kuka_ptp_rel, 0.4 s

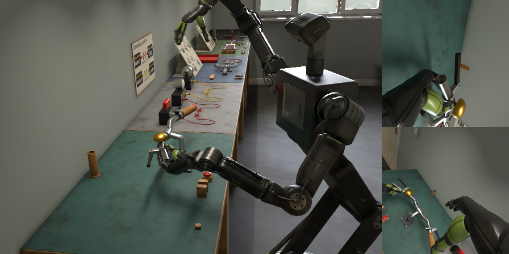R joints -12 133 57 87 116 -91 33, 406 -282 516, 0 0 -100, 100 0 0, 96, tips 15 -12 123, 21 106 124, 4 106 125, -13 107 122, -28 104 102. L joints 36 15 -29 93 59 -51 125, 595 -28 167, 30 -93 23, -51 5 86, 24, tips 15 -25 124, 24 -64 125, 6 -64 125, -10 -43 56, -22 -41 51. Torso joints 429. Base. Camera 790 1208 765, -22 -90 -37, -97 25 -4

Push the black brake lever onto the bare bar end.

R: PTP_REL {A1 -0.03, A2 0.07, A3 0.02, A4 -0.19, A5 0.03, A6 -0.06, A7 -0.10}
L: PTP_REL {A1 -2.34, A2 -2.21, A3 4.03, A4 -10.34, A5 28.50, A6 4.20, A7 -22.44}
L: GRIP(35.6)
L: SET_thumb({thumb_x 0.0, thumb_y 12.6, thumb_z 1.3})
L: SET_index({index_x 0.5, index_y -11.5, index_z 0.5})
L: SET_middle({middle_x 0.3, middle_y -11.4, middle_z 0.7})
L: SET_ring({ring_x 0.1, ring_y 2.3, ring_z 4.2})
L: SET_little({little_x -0.7, little_y 0.2, little_z 1.1})
